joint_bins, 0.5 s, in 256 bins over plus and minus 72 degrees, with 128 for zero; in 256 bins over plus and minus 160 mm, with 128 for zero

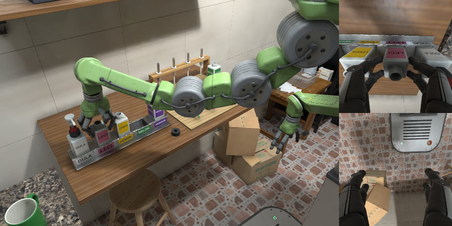R joints -3 -52 49 72 156 82 70, 251 -187 713, 0 0 -100, 0 100 0, 126, tips 18 -74 147, 18 74 147, -18 74 147, -18 -74 147. L joints 49 40 20 49 143 126 3, 508 633 1020, 20 2 -98, -8 100 0, 52, tips 18 34 146, 18 -34 147, -18 -33 146, -18 34 146. Torso joints 792. Base. Camera -244 773 1584, 70 -41 -58, -53 -85 -3

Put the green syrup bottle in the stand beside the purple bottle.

128 128 128 128 128 128 128 255 128 128 128 128 128 128 128 128 128 128 128 128 128 128 132 128 124 135 124 114 128 130 128 128 125 128 128 125 128 128 131 128 128 128 128 128
